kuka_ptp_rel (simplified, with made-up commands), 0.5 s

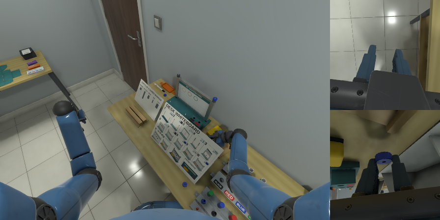R joints 27 19 55 42 -83 -106, 534 -280 45, 23 63 -75, -94 34 0, 26. L joints 28 20 96 -4 -94 -2, 555 488 240, 30 24 -92, 47 -88 -8, 32. Torso joints 749. Base. Head 0 52. Camera 107 -1 918, 62 0 -78, 0 -100 0

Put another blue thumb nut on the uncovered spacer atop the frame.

R: PTP_REL {A1 -0.05, A2 -2.86, A3 22.78, A4 3.33, A5 -14.62, A6 24.58}
R: GRIP(17.3)
L: PTP_REL {A1 -0.05, A2 0.09, A3 -0.20, A4 -0.04, A5 0.07, A6 0.04}
